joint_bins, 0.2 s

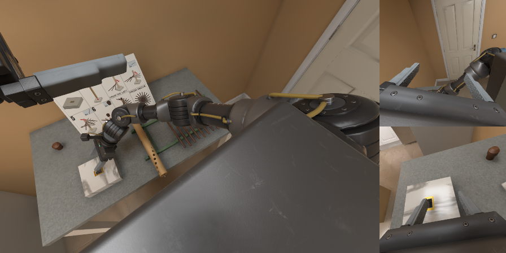R joints 53 -1 -75 54 -42 -2 -143, 548 153 67, 7 74 -67, 100 -9 0, 73. L joints 97 24 -46 139 -50 -8 -73, 319 -65 654, 4 -98 -17, -91 4 -41, 110. Torso joints 912. Base. Head -37 58. Camera 105 -42 733, 42 -32 -85, -60 -80 0

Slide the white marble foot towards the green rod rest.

126 122 125 114 133 135 123 170 128 128 128 128 128 128 128 255 128 128 128 128 128 128
